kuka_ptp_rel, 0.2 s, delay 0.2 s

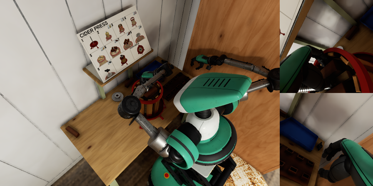R joints 76 138 -73 135 101 -21 1, 383 -465 217, 28 -2 -96, 96 -2 28, 28, tips 15 25 124, 24 68 125, 6 68 125, -10 40 66, -22 39 59. L joints 129 11 -96 101 74 -100 82, 496 -33 276, 3 30 -95, -100 -2 -4, 36, tips 14 -21 124, 24 -72 126, 6 -72 126, -10 -43 56, -22 -41 51. Torso joints 152. Base. Camera 2 517 1168, 43 -42 -80, -72 -70 -1

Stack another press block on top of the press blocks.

R: GRIP(27.8)
L: PTP_REL {A1 0.30, A2 -0.02, A3 0.39, A4 -0.34, A5 0.30, A6 -0.27, A7 -0.44}
L: GRIP(36.8)
L: SET_ring({ring_x 0.1, ring_y -0.4, ring_z -1.1})
L: SET_little({little_x 0.3, little_y 0.6, little_z 1.5})
